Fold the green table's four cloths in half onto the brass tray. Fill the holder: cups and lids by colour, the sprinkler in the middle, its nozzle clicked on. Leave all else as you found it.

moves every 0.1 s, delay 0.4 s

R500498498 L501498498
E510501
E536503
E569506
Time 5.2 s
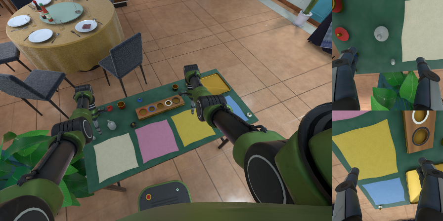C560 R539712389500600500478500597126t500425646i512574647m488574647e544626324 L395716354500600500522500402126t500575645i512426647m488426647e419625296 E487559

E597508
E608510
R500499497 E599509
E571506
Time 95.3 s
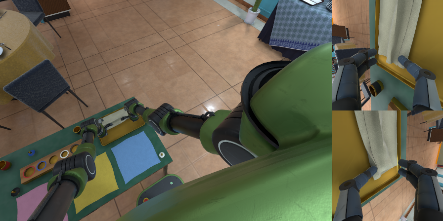C561 R432741381454572552462431562046t500468645i512531646m488531647e499635313 L390741355474572564538569438046t500532646i512469647m488469646e425637265 E468560

R505481495498500499500 L503481494498500499500
R506482494497500498500 L504482492497500498500
R506483491496500498500 L505483490497500498500
R507484489497500498500 L507485488497500498500
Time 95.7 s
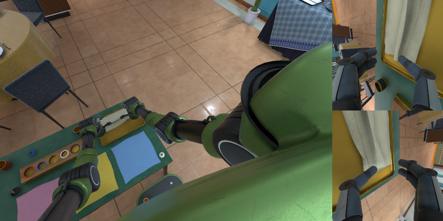C561 R432735381453570553463429560046t500468645i512531646m488531647e505643307 L389734355473570566537571440046t500532646i512469647m488469646e428643257 E468560

R508485486497500498500 L508486486497500498500
R509487485497500498500 L509487485497500498500
R509489485497500498500 L509488485497500498500
R509490485497500498500 L510490485497500498500
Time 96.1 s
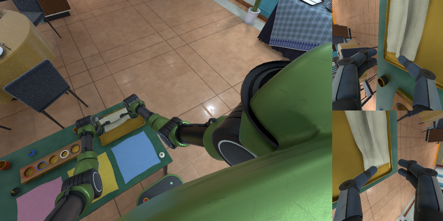C561 R433729379454572551462431562046t500468645i512531646m488531647e509646303 L390729353474572565538569438046t500532646i512469647m488469646e430646252 E468560

R509492485497500498500 L509492486497500498500
R508493486 L509494486497500498500
R506495489498500499500 L507495489
R505497491 L505496492
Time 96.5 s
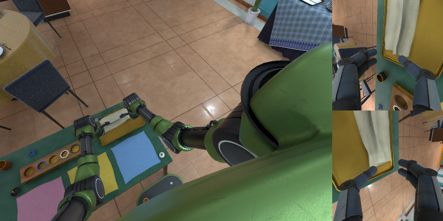C561 R436724375456576548460435565046t500468645i512531646m488531647e513648299 L393724348476575562540565436046t500532646i512469647m488469646e432649248 E468560

hold
L502499498
hold
hold
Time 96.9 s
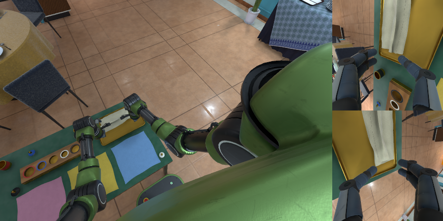C561 R439722370457578546459438567046t500468645i512531646m488531647e516650296 L396722344478578559541562434046t500532646i512469647m488469646e434651244 E468560

R500498501501496501500t500508500i500492500m500491500 L499498501501504501500t500491500i500509500m500508500
R499496503503492501500t500512500i500488500m500488500 L498496503502509502500t500488500i500512500m500512500
R498494506504486502500t500512500i500488500m500488500 L496494505503514503500t500488500i500512500m500512500
R498493507506482502500t500512500i500488500m500487500 L495493506504518504500t500487500i500512500m500512500
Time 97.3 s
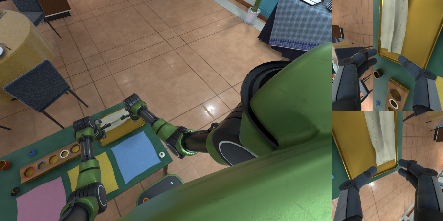C561 R439722369458578546459438567046t500468645i512531646m488531647e516651295 L397722343478578559541562433046t500532646i512469647m488469646e435651243 E468560

R498492508506480502500t500502499i500498499m500497499 L494492506505520505500t500497499i500502499m500501499
R498492507507479502500t500510496i500492497m500491497 L495492505505521505500t500489496i500508497m500508498
R498492506507479502500t500504500i500496500m500496500 L495492504505521505500t500497500i500505500m500504500
R499492505507478502500t500502501i500498501 L496493503505522506500i500503501m500503501
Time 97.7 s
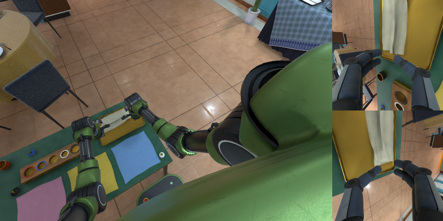C561 R439721371452576543453436560024t500479645i512520646m488520647e516651296 L396721344483576563533564431024t500521646i512480647m488480646e434651243 E468560

R500493505507478502500t500500502i500499502 L497493503505522506500t500501502i500502501m500502501
R500493504508478502500t500504499i500497499m500496499 L497493502505522506500t500494497i500504498m500505498
R500493502508479501500t500513494i500490496m500489495 L498493501504521506500t500499500i500501500m500502500
R501493502508479500500t500502499i500498499m500498499 L499494500504521507500t500501501
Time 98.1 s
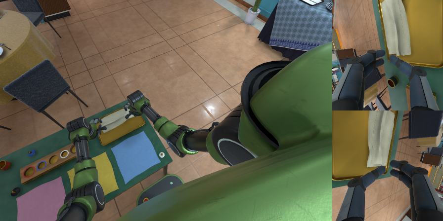C561 R437718373440572535442431542009t500487644i512513645m488512646e517651297 L394718346495572570511570429009t500512644i512487646m488486646e433651243 E468560

R501493501508479500500t500496502i500501501m500504501 L499494500503521507500t500503502
R501494501508479500500t500493504 L499494500503521507500
R501495500508479500500 L499494500503521507500
R501495500508479499500i500501501 L500495499503521508500
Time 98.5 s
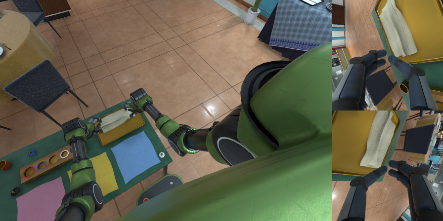C561 R437716374431568525435427520000t500493642i512509644m488506644e518651298 L393716347509568573488573433005t500511644i512489646m488489646e431651243 E468560

R501495499508479499500 L501496499503521508500
R502495498508479498500 L501496498503521508500
R502496498508479498500 L501496498502521508500
R502497498508479498500 L501497497502521508500
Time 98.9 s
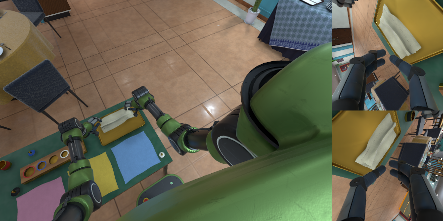C561 R437714374426566513433426496007t500487646i512511646m488512646e519651299 L393714348521567571467574441008t500513646i512488646m488488646e430650243 E468560

R502498497508479498500 L502497497502521509500
R502498497509479498500 L503498497502521509500
R502498497509479497500 L503498497502521509500
R502498497509479497500 L503498497501521509500
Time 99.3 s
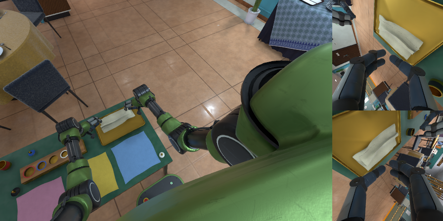C561 R437713374426567501435429473008t500487646i512512647m488512646e519650300 L394713347533567567447571454008t500513646i512488646m488488646e429650244 E468560

R502498497509480497500 L502499497501520510500
R502499496509480496500 L502499498501520510500
R502499496509480496500 L503499498501520510500
R501499497509480496500 L503499498500520510500
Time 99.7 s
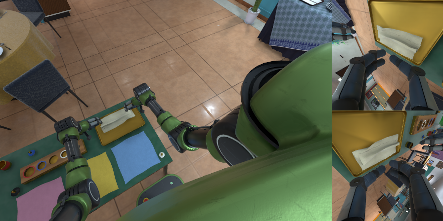C561 R438713373429570490443434451008t500487646i512512647m488512646e519650301 L395713346541570559430566471008t500513646i512488646m488488646e428649245 E468560

R501500497509480496500 L503499498500520510500
R500500497510480495500 L502500499500520511500
R500500498510480495500 L502500499500520511500
R500500498510480495500 L502500499500520511500
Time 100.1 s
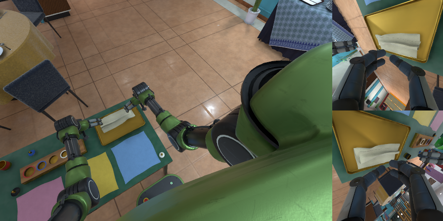C561 R438713372436574481454443432008t500487646i512512647m488512646e518649301 L395713345546574549418557490008t500513646i512488646m488488646e428649246 E468560

R500500498510480494500 L502500500500520511500
R499500498510480494500 L503500500499520511500
R499500499510481494500 L502500501499520512500
R498500500510481494500 L502500501499519512500
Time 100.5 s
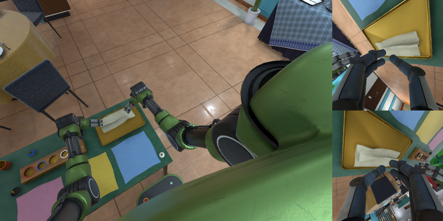C561 R439713371445580475469453417008t500487646i512512647m488512646e517649302 L396713345546580538412546510008t500513646i512488646m488488646e428648247 E468560

R498500500510481494500 L501500503499519512500
R497499501510481493500 L501500503499519512500
R497499501511481493500 L500499504499519513500
R497498502511481493500 L500499504499518513500
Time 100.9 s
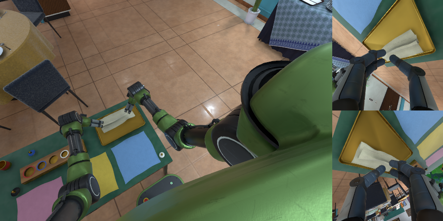C561 R439714371457586474487465407008t500487646i512512647m488512646e515648302 L396714345543586526411535531008t500513646i512488646m488488646e428648249 E468560

R497498502511481492500 L500498505498518513500
R496498503511482492500 L500498506498518513500
R495498504511482492500 L499497507498518513500
R494497505511482492500 L499497507498518514500
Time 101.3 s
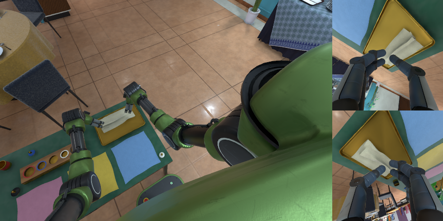C561 R438714371470592476506477403008t500487646i512512647m488512646e513647303 L396714346535592516416523550008t500513646i512488646m488488646e429647251 E468560

R494496506511482492500 L499496508498518514500
R494496505511483492500 L499496508498518514500
R494495505511484492500 L499495509498517513500
R494495505510485493500 L498495508498515512500
